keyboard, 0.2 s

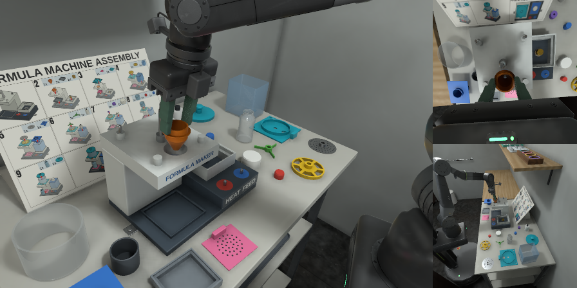R -48 268 482, -12 99 11, 66 0 75, 41. Base. Camera 516, 5 54 84, 100 -9 0

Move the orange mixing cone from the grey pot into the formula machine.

> f7 x4
